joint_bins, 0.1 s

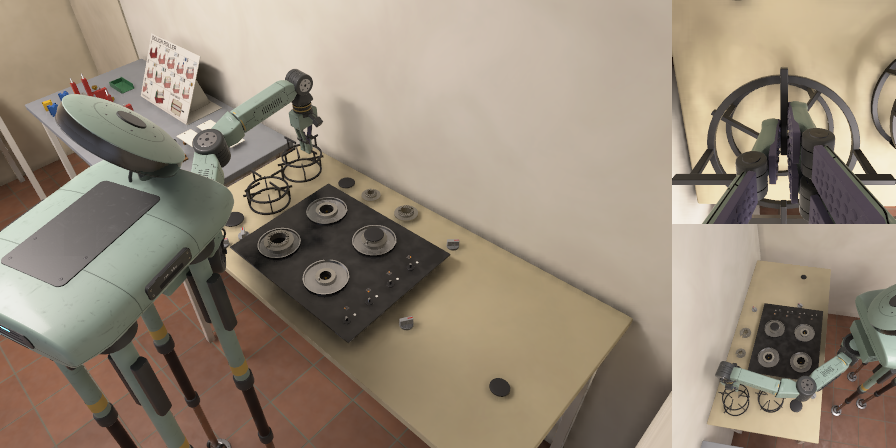R joints -35 104 86 58 80 101 83, 865 52 954, 0 0 -100, -95 31 0, 4. Torso joints 615. Base. Camera -442 -815 1972, 64 38 -66, 45 -89 -8

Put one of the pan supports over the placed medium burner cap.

127 130 126 142 124 128 107 1 128 128 128 128
